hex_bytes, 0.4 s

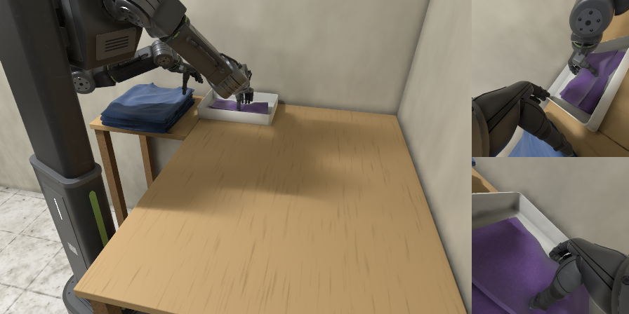R 26 587 1320, 1 100 5, 24 -5 97, 77, tips 13 -7 103, 18 82 105, 3 82 105, -11 80 102, -23 78 91. L -167 485 1269, 10 98 14, -58 17 -80, 81, tips 13 11 103, 17 -89 104, 3 -90 105, -11 -90 102, -24 -88 86. Base. Camera 612, 0 54 84, 100 0 0

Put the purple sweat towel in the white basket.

7FF7F180580B8027FF06A7F982B8077FF7F38008008008007FF8047FE7F88287F4800800800800800800017800800800800800800800800800800800800800800800800800800
